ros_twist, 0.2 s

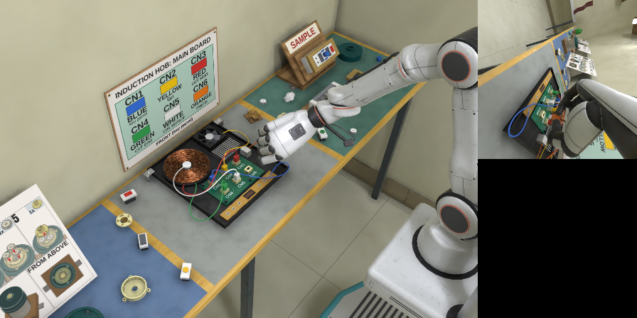R 621 41 99, 65 0 -76, 4 100 3, 2, tips 25 49 154, 26 81 156, 9 64 89, -14 61 79, -31 59 72. Base. Camera 10 858 1153, 45 -52 -73, -75 -66 0

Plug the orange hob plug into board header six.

twist: {linear: {x: 0.079, y: 0.083, z: -0.047}, angular: {x: 0.00, y: -0.75, z: 0.06}}
gripper: {position: 0.000}
thumb: {thumb_x: 0.000, thumb_y: 0.000, thumb_z: 0.000}
index: {index_x: 0.000, index_y: 0.000, index_z: 0.000}
middle: {middle_x: 0.000, middle_y: 0.000, middle_z: 0.000}
ring: {ring_x: 0.000, ring_y: 0.000, ring_z: 0.000}
little: {little_x: 0.000, little_y: 0.000, little_z: 0.000}
cmd_vel: {linear: {x: 0.000, y: 0.000}, angular: {z: 0.00}}
